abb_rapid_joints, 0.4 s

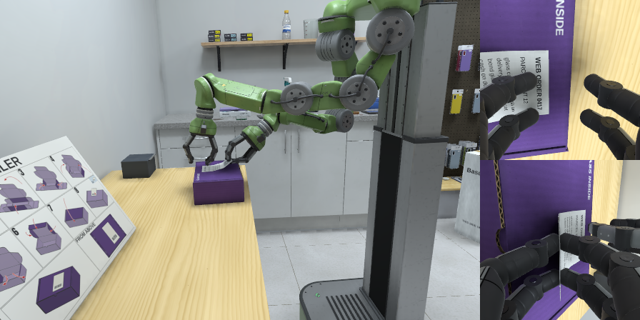R joints -29 -38 49 97 1 -67 44, 512 -31 108, 79 15 -60, 60 3 80, 0, tips 18 -5 146, 18 6 146, -18 5 146, -18 -6 145. L joints -24 24 49 31 35 -116 -117, 620 -29 113, 17 0 -99, 99 1 17, 40, tips 18 28 147, 18 -28 147, -18 -27 146, -18 28 146. Torso joints 726. Base. Camera 552 1085 404, -6 -96 -26, -100 8 -4
T_ROB_R: MoveAbsJ [-29.0,-37.8,48.7,96.8,1.0,-67.0,44.0], vmax, fine, tool0;
T_ROB_R: g_MoveTo 0.0;
T_ROB_R: Set_thumb [18.1,-4.9,145.8];
T_ROB_R: Set_index [18.4,5.6,145.7];
T_ROB_R: Set_middle [-18.4,5.0,146.2];
T_ROB_R: Set_ring [-18.4,-5.7,145.3];
T_ROB_L: MoveAbsJ [-24.5,23.6,49.5,30.8,34.8,-116.3,-116.6], vmax, fine, tool0;
T_ROB_L: g_MoveTo 40.3;
T_ROB_L: Set_thumb [18.1,28.2,146.6];
T_ROB_L: Set_index [18.4,-28.1,146.7];
T_ROB_L: Set_middle [-18.4,-27.5,146.3];
T_ROB_L: Set_ring [-18.4,27.7,146.3];
Set_torso [726.3];
Set_base [0.0,0.0,0.0];

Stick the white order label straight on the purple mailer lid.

T_ROB_R: MoveAbsJ [-28.8,-37.6,49.0,96.4,1.7,-67.6,43.8], vmax, fine, tool0;
T_ROB_R: Set_thumb [18.1,2.6,141.8];
T_ROB_R: Set_index [18.4,-6.4,139.2];
T_ROB_R: Set_middle [-18.4,-8.0,139.7];
T_ROB_R: Set_ring [-18.4,4.9,140.3];
T_ROB_L: MoveAbsJ [-24.2,25.0,45.1,30.6,32.3,-111.5,-119.3], vmax, fine, tool0;
T_ROB_L: g_MoveTo 40.7;
T_ROB_L: Set_thumb [18.1,28.4,146.7];
T_ROB_L: Set_index [18.4,-27.8,146.6];
T_ROB_L: Set_middle [-18.4,-27.5,146.4];
T_ROB_L: Set_ring [-18.4,28.0,146.4];
Set_base [0.0,-0.1,0.0];
